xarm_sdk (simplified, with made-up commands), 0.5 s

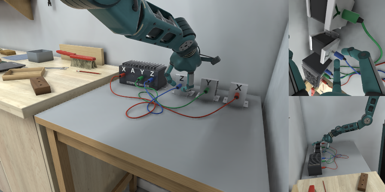R 542 -74 56, 42 18 -89, -89 29 -36, 91, tips 0 -116 131, 20 11 151, -20 11 151. Base. Camera -91 -218 271, 84 38 -39, 42 -91 1
arm.set_servo_cartesian([541.6, -73.9, 56.3, -157.9, 16.3, -101.6])
arm.set_gripper_position(524)
arm.move_thumb(0.0, -116.0, 131.4)
arm.move_index(19.7, 11.4, 151.2)
arm.move_middle(-19.9, 11.5, 151.5)
base.move(0.0, 0.0, 0.0)

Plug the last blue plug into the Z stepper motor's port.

arm.set_servo_cartesian([526.6, -71.7, 52.2, -155.1, 16.1, -97.9])
arm.set_gripper_position(504)
arm.move_thumb(0.0, -116.3, 130.8)
arm.move_index(17.1, 10.6, 152.3)
arm.move_middle(-17.2, 10.6, 152.6)
